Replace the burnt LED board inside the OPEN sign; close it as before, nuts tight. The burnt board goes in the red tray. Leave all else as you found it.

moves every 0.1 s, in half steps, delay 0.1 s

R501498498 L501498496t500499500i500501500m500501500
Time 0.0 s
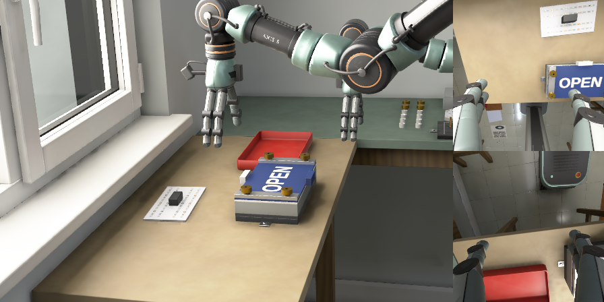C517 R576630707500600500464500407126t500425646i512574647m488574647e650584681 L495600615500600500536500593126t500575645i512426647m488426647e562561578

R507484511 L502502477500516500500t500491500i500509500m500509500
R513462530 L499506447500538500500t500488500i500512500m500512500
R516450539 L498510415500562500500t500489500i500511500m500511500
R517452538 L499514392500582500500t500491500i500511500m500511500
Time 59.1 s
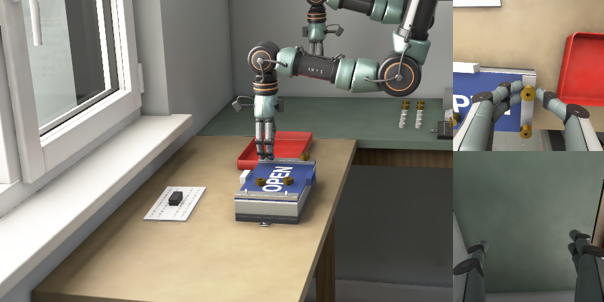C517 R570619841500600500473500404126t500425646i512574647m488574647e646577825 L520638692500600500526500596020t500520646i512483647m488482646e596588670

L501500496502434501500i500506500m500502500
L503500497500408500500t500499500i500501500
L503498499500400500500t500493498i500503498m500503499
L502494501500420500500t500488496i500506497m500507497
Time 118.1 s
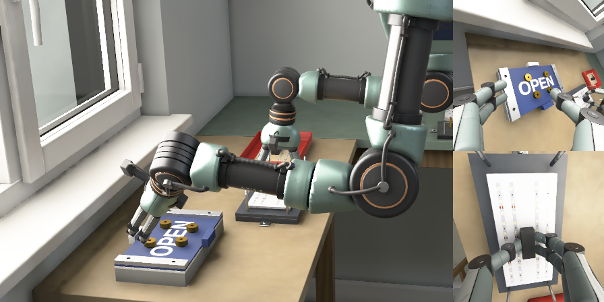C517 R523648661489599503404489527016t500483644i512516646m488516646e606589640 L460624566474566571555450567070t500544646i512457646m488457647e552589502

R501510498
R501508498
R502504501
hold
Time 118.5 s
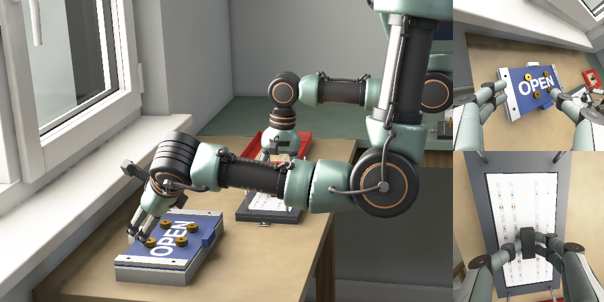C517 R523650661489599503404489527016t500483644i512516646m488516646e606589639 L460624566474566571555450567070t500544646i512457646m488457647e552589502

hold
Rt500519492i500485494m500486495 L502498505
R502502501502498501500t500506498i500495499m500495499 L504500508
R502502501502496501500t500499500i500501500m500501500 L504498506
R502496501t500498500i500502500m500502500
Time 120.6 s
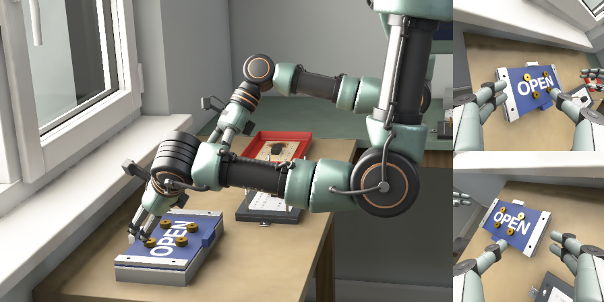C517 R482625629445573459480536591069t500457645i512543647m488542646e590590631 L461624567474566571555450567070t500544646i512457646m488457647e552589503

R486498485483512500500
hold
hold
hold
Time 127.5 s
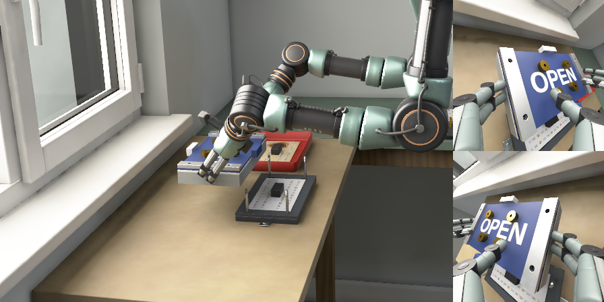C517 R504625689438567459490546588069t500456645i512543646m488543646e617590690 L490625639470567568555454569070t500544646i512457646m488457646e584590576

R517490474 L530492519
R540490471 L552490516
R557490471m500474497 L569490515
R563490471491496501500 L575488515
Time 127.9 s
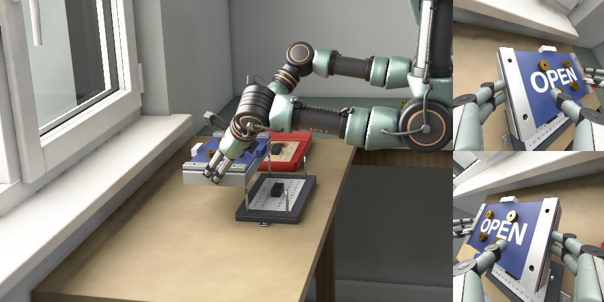C517 R509625688438567459490546588069t500456645i512543646m488543646e622591689 L494625638470567568555454569070t500544646i512457646m488457646e588591575

R565492470 L578490514508504496500i500525498
R563492471m500474497 L576492513
R561494470 L573494515
R559494472 L569494513
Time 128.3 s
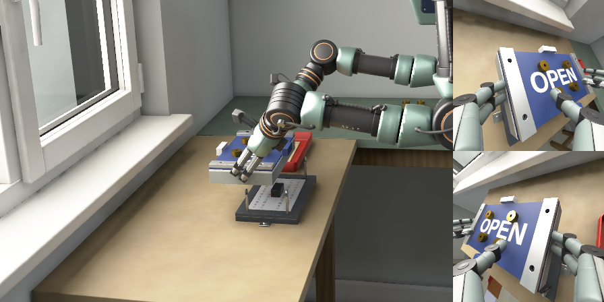C517 R524625686438567459491546588070t500456645i512543646m488543646e636590687 L509625636471567568555454570071t500544646i512456647m488457646e602590574

R545502473m500474497 L556500515i500526497
R526508475i500471496 L538508518m500529496
R510506478 L521506518
Lm500530496
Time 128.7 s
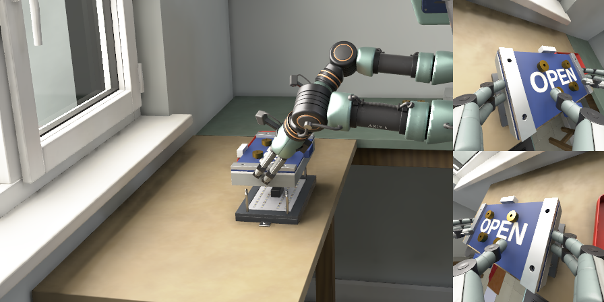C517 R535627685438567459491546588070t500456645i512543646m488543646e647587686 L520627635470567568555454570071t500544646i512456647m488456647e614587573

R495494479491494501500
Li500527496
hold
hold
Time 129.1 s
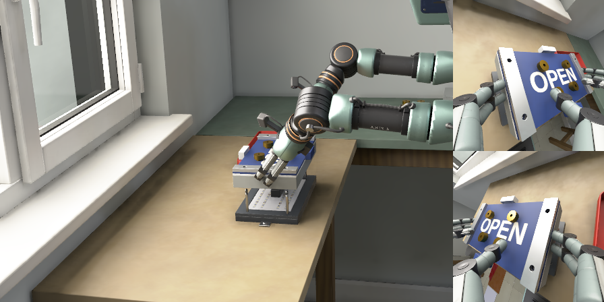C517 R534627685439568458491546588070t500456645i512544646m488543646e647587686 L520627635471567568555454570071t500544646i512456647m488456647e614587573

R495494479492496504500 L508494520
R495498479 L507498522
R495502479i500470496 L507502522509504499500i500527496m500531495
R495504479 L506504519
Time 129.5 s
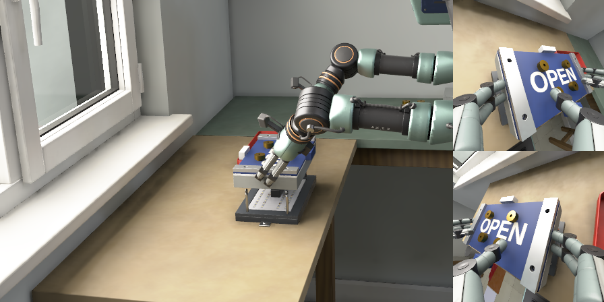C517 R534628685439567459491546588070t500456645i512544646m488543646e647587686 L520627635471567568555454570071t500544646i512456647m488456647e614587573

R496506480 L508508520
R496508480 L507508522
R496508480 L507508522i500527496
R495506479 L505506521
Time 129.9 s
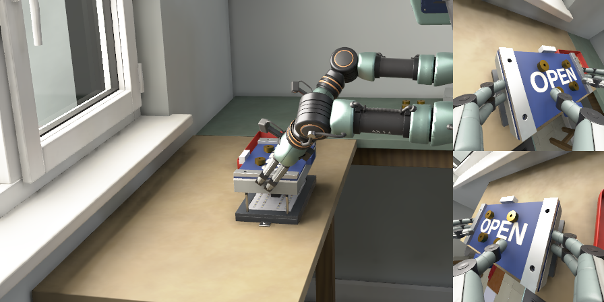C517 R535631685439567458491546588070t500456645i512544647m488543647e647587686 L520630635470567568555454570071t500544646i512456647m488456647e614587573

R495502479
hold
Lm500531495
hold
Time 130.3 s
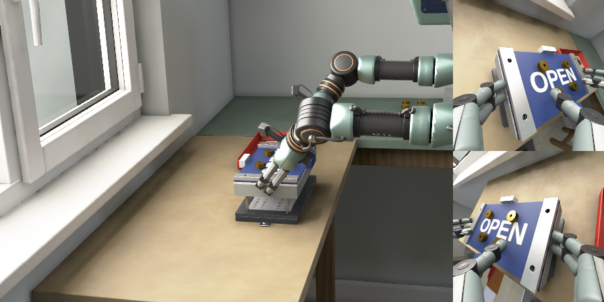C517 R535633685439567458491546588070t500456645i512544647m488543647e647587686 L520632635470567568555454570071t500544646i512457646m488456647e614587573

Ri500469495 L506494519
R493498478 L505500521
R493506478m500473496 L504508520m500531495
R493510478 L504512520
R495512479 L505512521510502497500
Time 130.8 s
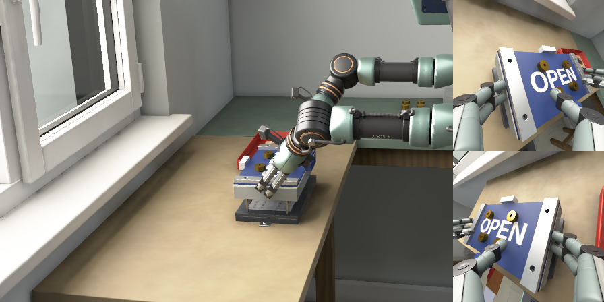C517 R534634685439567459491546588070t500456645i512544647m488543647e646587686 L520634635470567568555454570070t500544646i512457646m488457646e614587573

R495512479 L505512521
R495512479 L508512520
R495510479 L507510522
R495508479 L505508521
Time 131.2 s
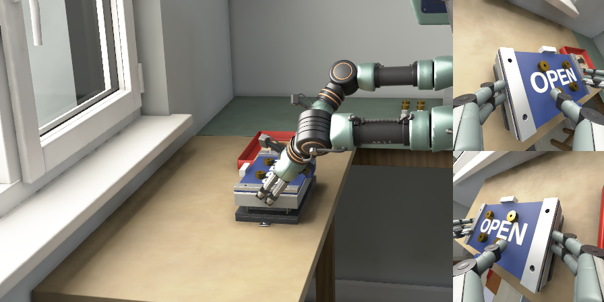C517 R534639685439567458491546588070t500456645i512544647m488543646e646587687 L520639635470567568554454570070t500544646i512457646m488457646e613587573

R495508479 L505508521
R495506479i500469495 L505506521
R495504479 L505504521
R495502479 L504502520
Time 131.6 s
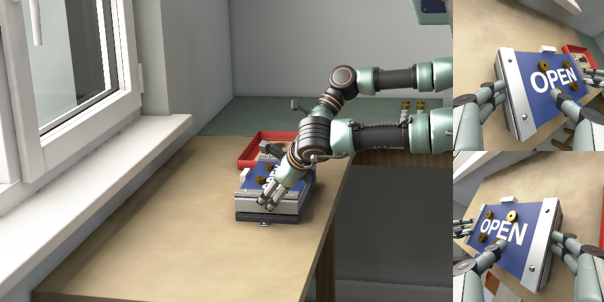C517 R534642685439567458491546588070t500456645i512543647m488543646e645588687 L520641635470567568554453570070t500544646i512457646m488457646e613587573

R496502486 L501500515
R498500495 L498500506
R497502503 L496502499i500525496
R496502511 L493502491
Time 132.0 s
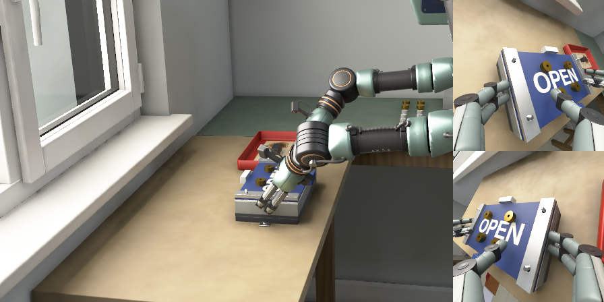C517 R534643686439567458490547588063t500456645i512537646m488537646e645588689 L519643633471567569554453569063t500544646i512464646m488464646e611588572

R499500515495496502500i500479495m500483497 L491502489i500516497m500521496
R502496513i500486497m500491499 L494496487i500510499m500514497
R504480508i500493499m500498500 L500480494i500503500m500508498
R504464499i500501500m500505501 L504464499i500496501m500500499
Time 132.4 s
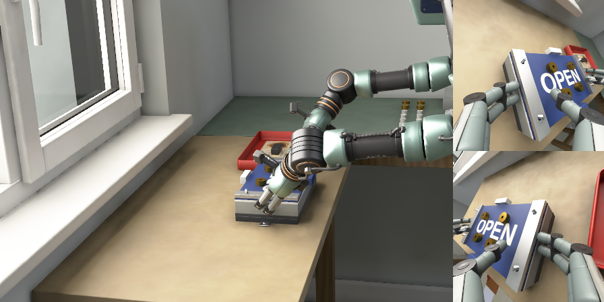C517 R534644690439566455489549587048t500456645i512521644m488522644e645588695 L517644631472565570555451568048t500544646i512479644m488479644e608588567

R506446496498500499500i500507501m500516502 L506444500501502498500i500485502m500495501
R506430496499500497500i500515502m500518502 L508428501i500481502m500491501
R508428496i500519502m500516501 L508426501i500483502m500486502
R508434496i500516502 L508432503499500497500m500484502
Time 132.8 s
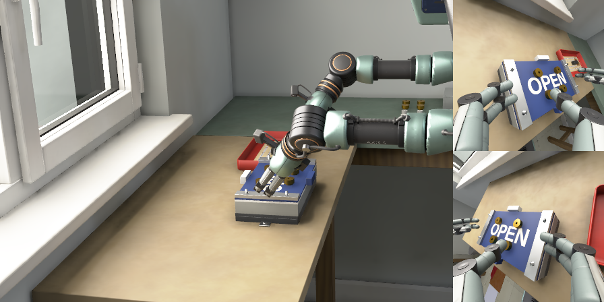C517 R535631689440566455489549586059t500456645i512529645m488536647e647587695 L519631631473565571555450567058t500544646i512464646m488473645e609587565

R505458498i500511501 L506458502i500495500m500487501
R503484499498500499500 L502486501m500491501
hold
Lm500498500
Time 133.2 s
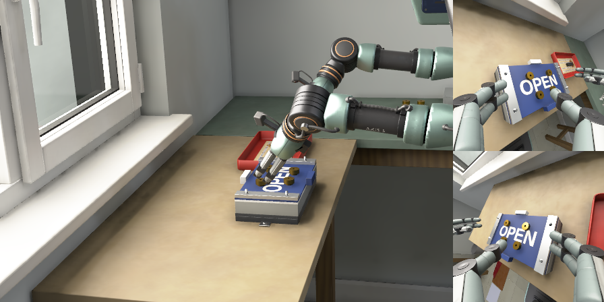C517 R536624689440566455489550586069t500456645i512542647m488542646e648587696 L519624631473566570554450568069t500544646i512457647m488458647e610587564

R500494500 L499498496t500496500i500504500m500505500
R501468498 L497500478491498495500t500488500i500512500m500512500
R501438498 L493502453479496488500m500512500
R503428499 L486504423465494479500t500488500i500512500m500512500
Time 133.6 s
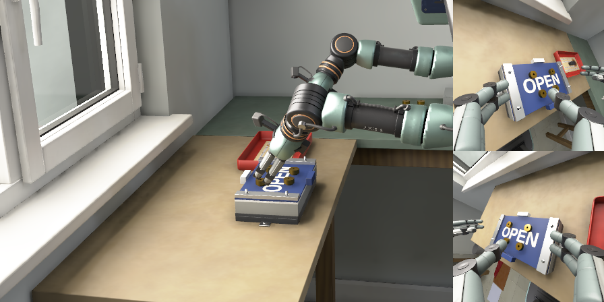C517 R536619689440566454489550586069t500456645i512543647m488542646e648587697 L518624627475570567552452570057t500538646i512463647m488464647e608587562

R502438501 L480508400454490474500t500497499i500502499m500503499
R500462500 L475514388448488472500t500493499i500506499m500506499
L476522386446486473500t500498500i500501500m500502500
L480528394447488475500t500493499i500505499m500505499
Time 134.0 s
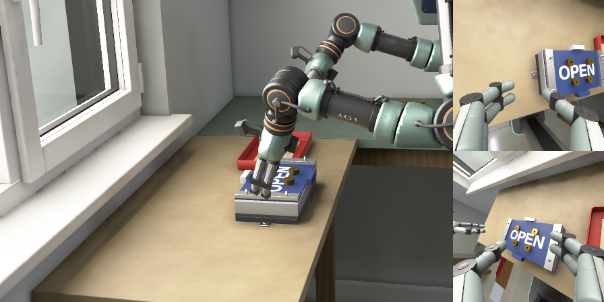C517 R536609689440566455489550586069t500456645i512543647m488542646e647587699 L514628605486592537539471587041t500530645i512471646m488472646e595585552

R502498501 L483528403450488479500t500499500i500502500m500501500
L486524423459490484500t500496500i500503500m500503500
L493516447472494488500t500502501i500500501m500499501
L498508474487498494500
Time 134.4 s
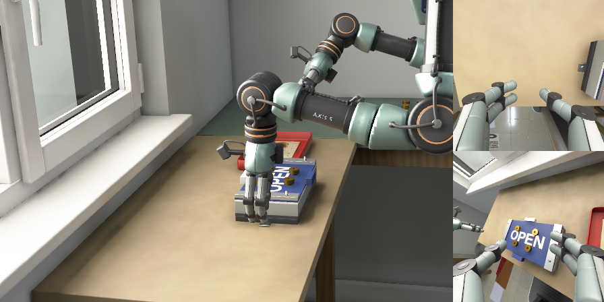C517 R535609689440566454489550586069t500456645i512543647m488542646e647587699 L510634585498600504529496596035t500526645i512474646m488475646e585586553

hold
Lt500501500m500499500
hold
hold
hold
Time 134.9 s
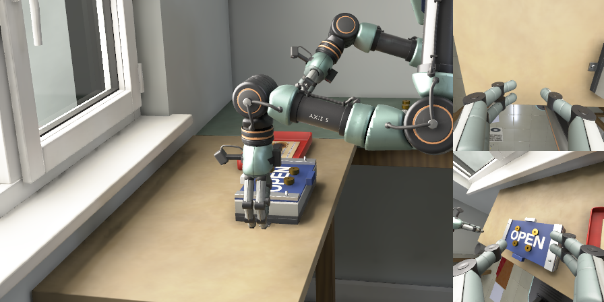C517 R536609689440566454489550586069t500456645i512543647m488542646e647587699 L510634583500600501528499596038t500528646i512473647m488473647e583586554

hold
R503498499 L502500501
hold
L502498501
hold
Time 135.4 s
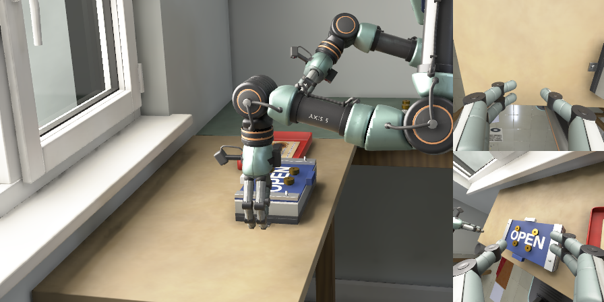C517 R536609688440566454489550586069t500456645i512543647m488542646e647587699 L509635583500600501528499596038t500528646i512473647m488473647e583586554

hold
B500498500
B500490500
B500479500
L504496506497500501500 B500469500
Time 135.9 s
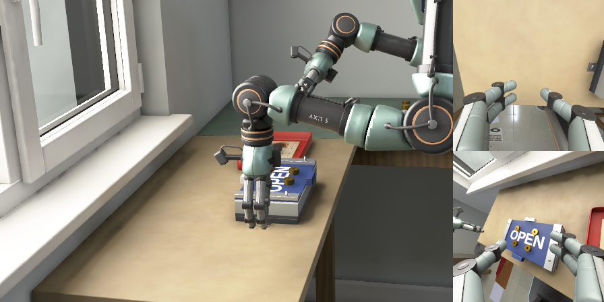C517 R536609689440566455489550586069t500456645i512543647m488542646e647587701 L510635584500600501528499596038t500528646i512473647m488473647e584586556

B500459500
B500451500
B501444500
B501438500
